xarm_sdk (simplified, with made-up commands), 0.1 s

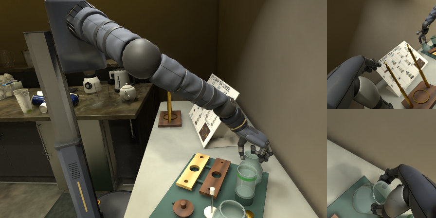R 511 -578 950, 0 0 -100, 79 -61 0, 42, tips 15 17 124, 24 74 125, 7 73 125, -9 40 61, -21 39 55. L 405 256 1191, 20 -52 -83, -53 65 -54, 96, tips 15 12 123, 21 -106 124, 4 -106 125, -13 -107 122, -28 -104 102. Camera 27 -992 1383, 34 86 -37, 92 -39 -7
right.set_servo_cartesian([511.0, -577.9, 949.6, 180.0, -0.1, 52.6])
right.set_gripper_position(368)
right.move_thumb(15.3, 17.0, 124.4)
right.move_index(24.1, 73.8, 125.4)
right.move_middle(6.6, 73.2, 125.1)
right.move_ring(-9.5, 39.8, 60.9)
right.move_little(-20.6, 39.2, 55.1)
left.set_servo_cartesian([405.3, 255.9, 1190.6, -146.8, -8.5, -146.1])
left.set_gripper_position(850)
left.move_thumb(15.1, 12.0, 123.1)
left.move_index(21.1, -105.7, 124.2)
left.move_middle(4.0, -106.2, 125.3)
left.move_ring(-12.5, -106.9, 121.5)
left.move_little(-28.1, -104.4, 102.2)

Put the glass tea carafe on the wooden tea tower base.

right.set_servo_cartesian([511.0, -577.9, 951.3, 180.0, -0.1, 52.6])
right.set_gripper_position(240)
right.move_thumb(17.3, 39.0, 119.4)
right.move_index(22.7, 63.1, 123.4)
right.move_middle(6.3, 62.0, 121.9)
right.move_ring(-9.5, 39.8, 58.4)
right.move_little(-20.7, 39.1, 53.8)
left.set_servo_cartesian([405.2, 256.1, 1190.6, -146.8, -8.5, -146.1])
